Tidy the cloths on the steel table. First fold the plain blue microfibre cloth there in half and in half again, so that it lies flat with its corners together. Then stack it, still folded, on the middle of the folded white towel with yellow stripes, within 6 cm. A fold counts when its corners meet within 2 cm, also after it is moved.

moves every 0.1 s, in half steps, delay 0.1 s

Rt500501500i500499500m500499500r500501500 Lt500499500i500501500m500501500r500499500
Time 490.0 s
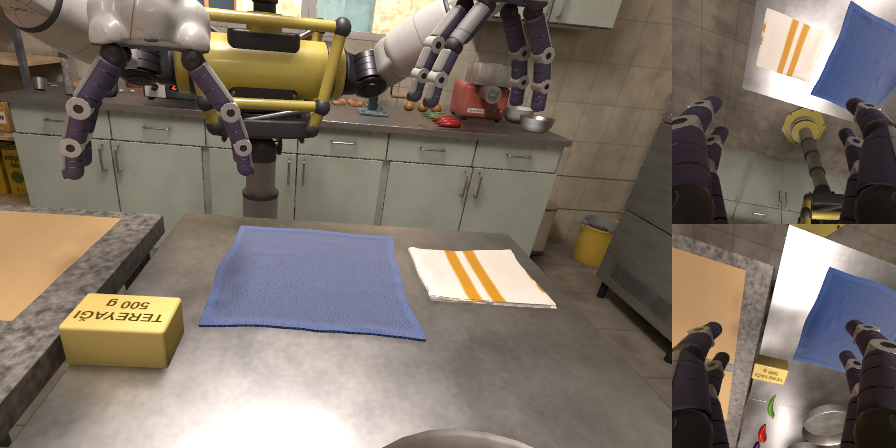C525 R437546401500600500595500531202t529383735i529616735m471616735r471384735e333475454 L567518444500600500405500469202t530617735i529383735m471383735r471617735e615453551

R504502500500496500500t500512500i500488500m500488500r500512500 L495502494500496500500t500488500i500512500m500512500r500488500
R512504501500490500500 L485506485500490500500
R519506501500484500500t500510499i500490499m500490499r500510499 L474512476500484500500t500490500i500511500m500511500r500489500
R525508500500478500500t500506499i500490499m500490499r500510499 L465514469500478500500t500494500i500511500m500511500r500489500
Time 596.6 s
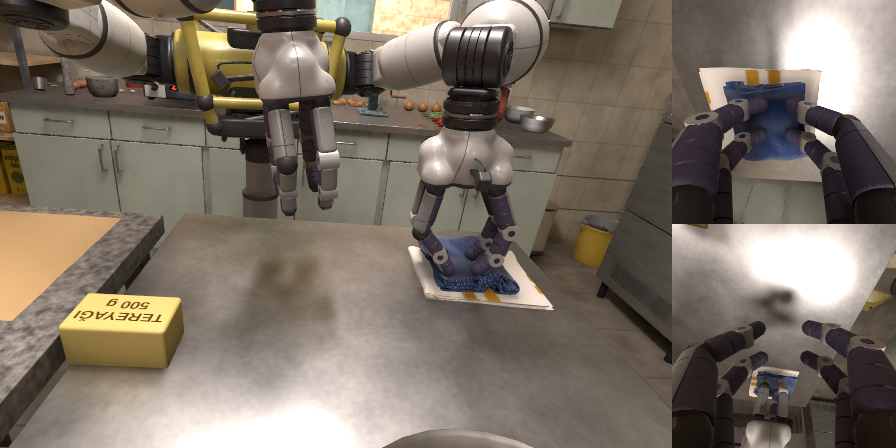C525 R489557408514599501478502597060t529458735i529543734m471543734r471458734e368491446 L559585409510600499401510505029t529513734i529459734m471456734r471513734e603487515

hold
hold
Li500497500
hold
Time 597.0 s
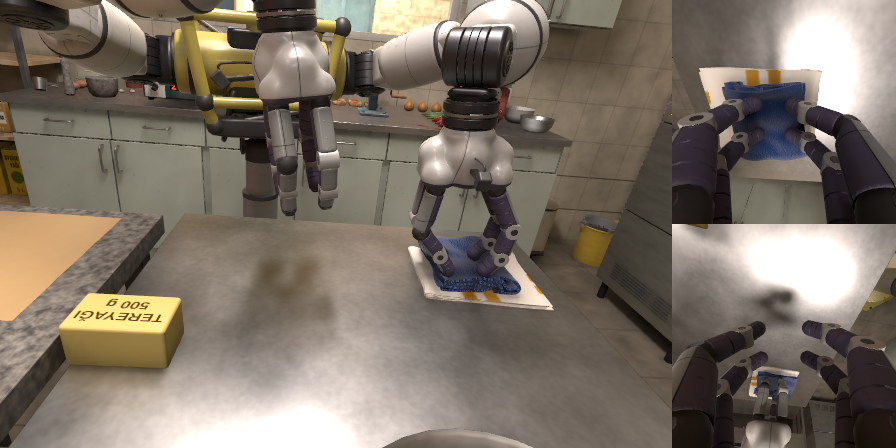C525 R489557408514599501478502597060t529458735i529543734m471543734r471458734e368491446 L559585409510600499401510505037t529514734i529451734m471452734r471513734e603487515

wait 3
Li500483502m500483502
hold
Li500483501m500483501
Li500483500m500483500
Li500483500m500483500
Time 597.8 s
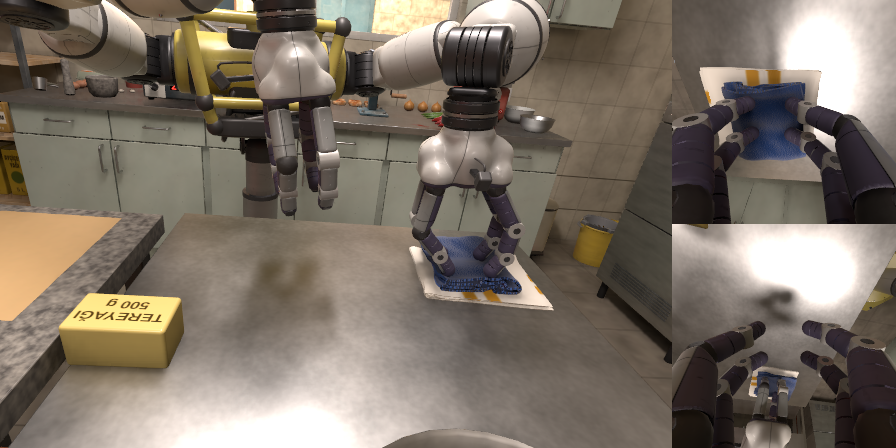C525 R489557408514599501478502597060t529458735i529543734m471543734r471458734e368491446 L559585409510599499401510505049t529513734i529439736m471441736r471513734e603486515

Li500483499m500483500
Li500483499m500483499
Li500485499m500483499
Li500488499m500486499
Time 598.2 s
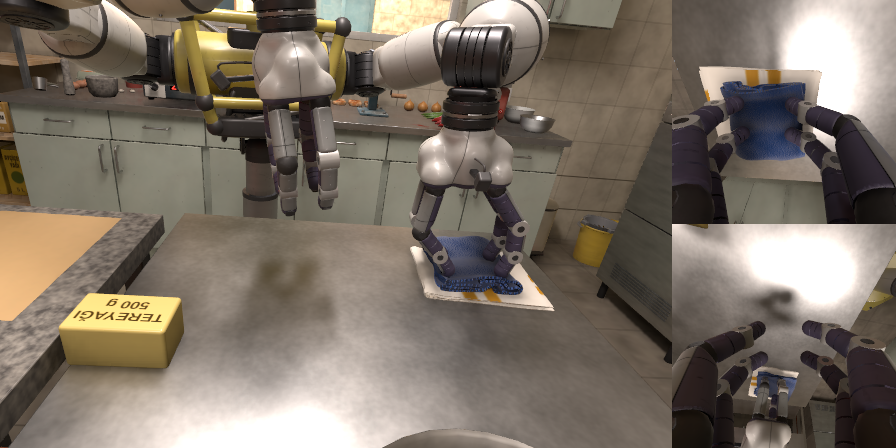C525 R489557408514599501478502597060t529458735i529543734m471543734r471458734e368491446 L559585409510599499401510505071t529514734i529417735m471421736r471514734e603487515

Li500492500m500490500
Li500495500m500494500
hold
L500502500
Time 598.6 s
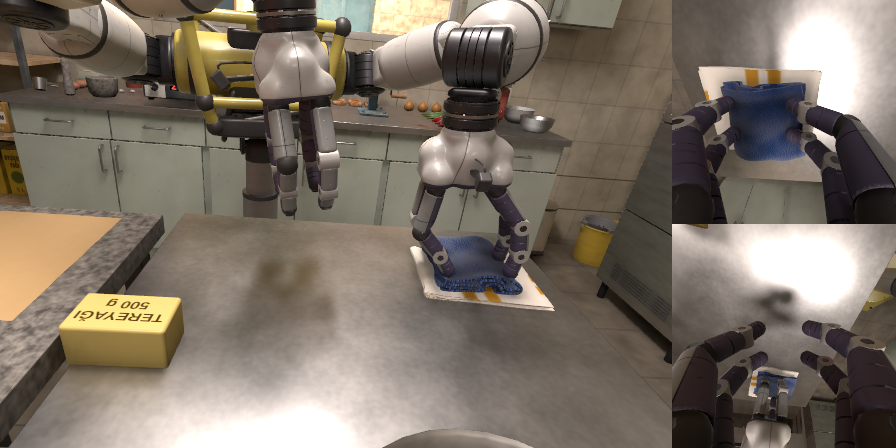C525 R489557408514599501478502597060t529458735i529543734m471543734r471458734e368491446 L559585409510600499401510505084t529514734i529404735m471405735r471514734e603487515

L500494500
L500484500
L500468500500494504500
L500452500502490508500
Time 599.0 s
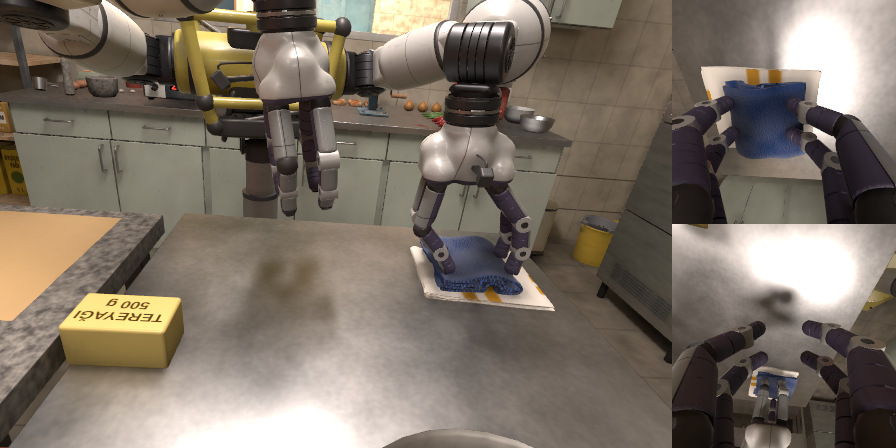C525 R490557407514599501478502597060t529458735i529543734m471543734r471458734e368491446 L559583409509600499401509505085t529515734i529404735m471404735r471515735e603486515

L503446496500488509500
L502446495500488509500
L500456496502490508500
L502466495501492506500
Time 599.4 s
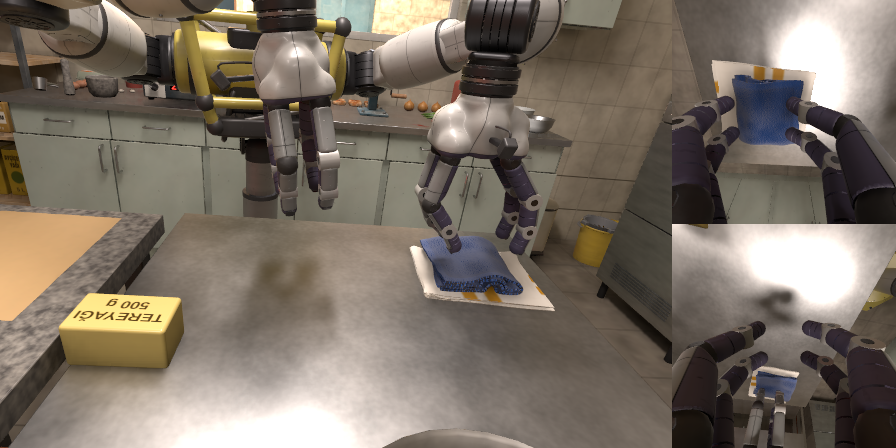C525 R490557408514599501478502597060t529458735i529543734m471543734r471458734e368491446 L559571409502600500400502496085t529515734i529404735m471404735r471515735e604484517

L501484497
hold
L500500500500500500500
hold
L500498500t500522501i500547500m500547500r500527501
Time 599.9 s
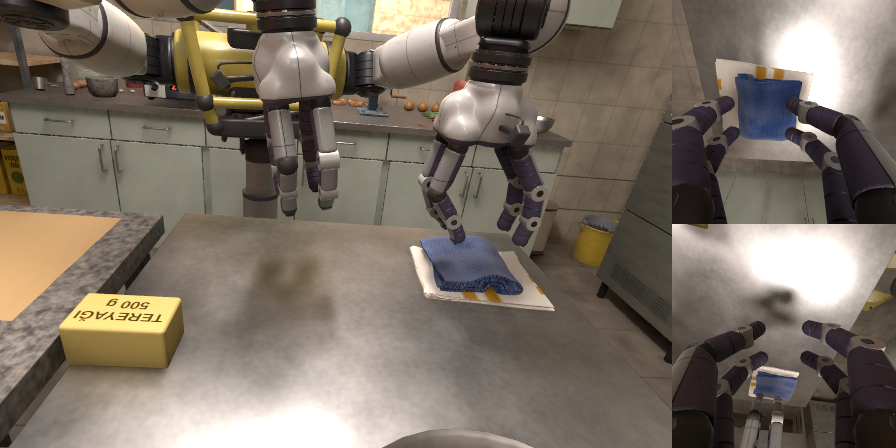C525 R490557407514599501478502597060t529458735i529543734m471543734r471458734e368491446 L559568408500600500400500493085t529515734i529404735m471404735r471515735e604483517

L501480502t500541500i500535499m500535499r500544500
L499456507t500549500i500512498m500512498r500549500e496476509
L500434513t500535499i500490499m500489499r500534499e496464514
L499422519t500517499m500490500e498462517
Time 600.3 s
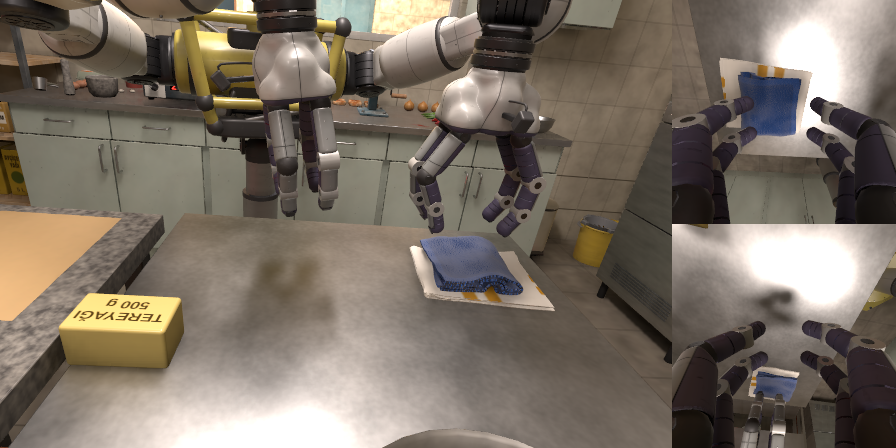C525 R490558407514599501478502597060t529458735i529543734m471543734r471458734e368491446 L559562409500600500400500493103t529563735i529434735m471434735r471562736e604481518

L500420525i500496500e500462521
L499426532
L500442530
L499460523
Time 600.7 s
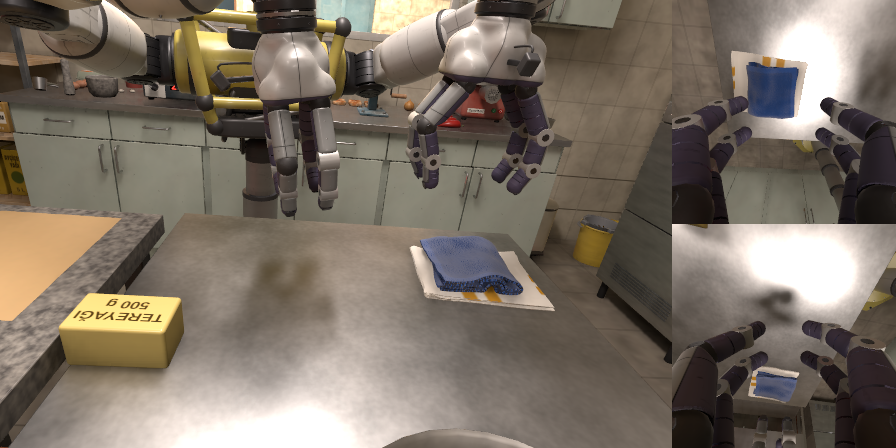C525 R489558407514599501478502597060t529458735i529543734m471543734r471458734e368492446 L559545415500600499400500493119t529573734i529428735m471428735r471572735e605472523

L499482512
hold
hold
hold
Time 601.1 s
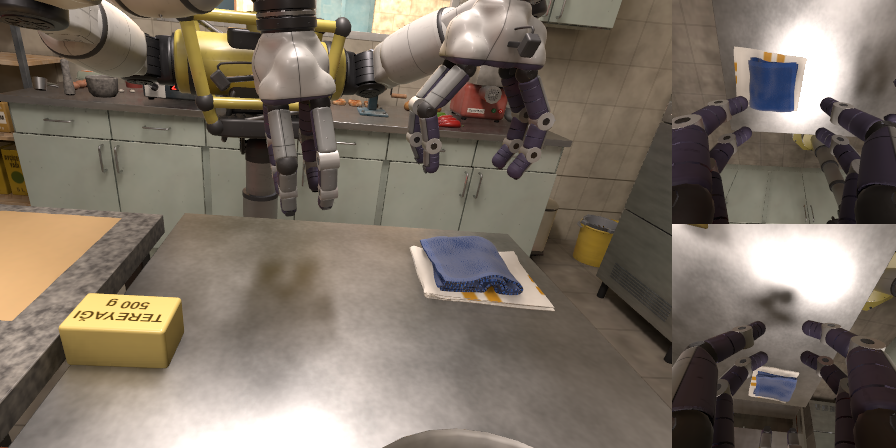C525 R489557407514599501478502597060t529458735i529543734m471543734r471458734e368491446 L559541418500600500400500493119t529573734i529428735m471428735r471572735e606470526

hold
L498500501
hold
hold
hold
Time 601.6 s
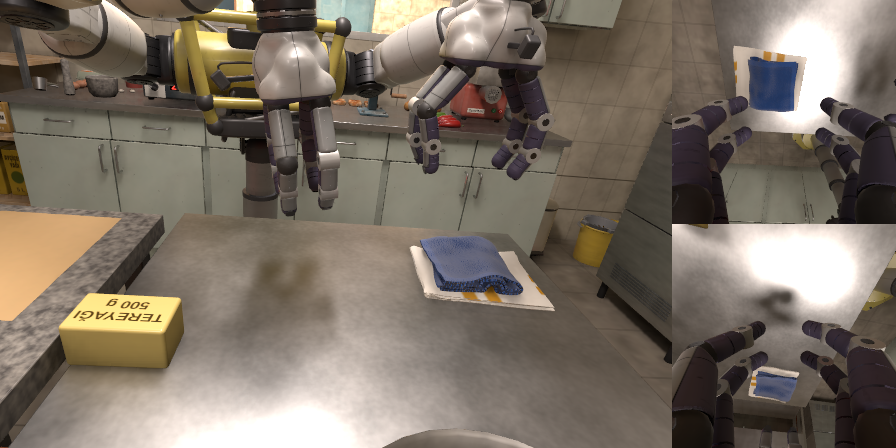C525 R490557408514599501478502597060t529458735i529543734m471543734r471458734e368491446 L559541418500600500400500493119t529573734i529428735m471428735r471572735e605470525

hold
hold
hold
hold
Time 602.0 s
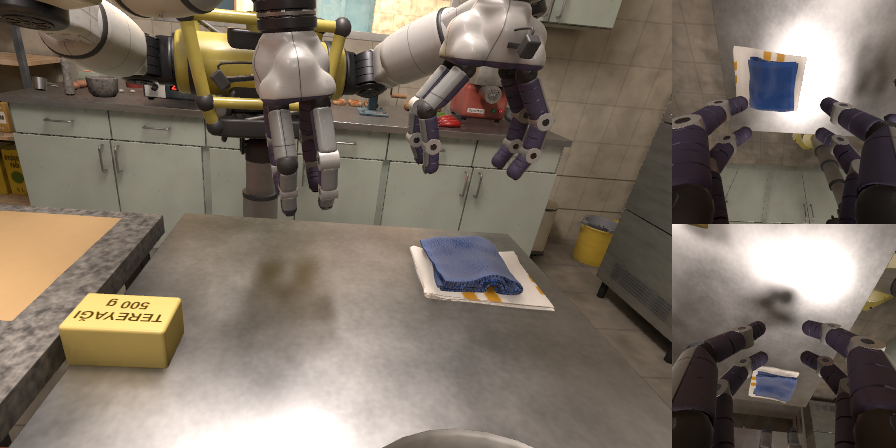C525 R490557408514599501478502597060t529458735i529543734m471543734r471458734e368491446 L559541418500600500400500493119t529573734i529428735m471428735r471572735e605470525

hold
hold
hold
hold
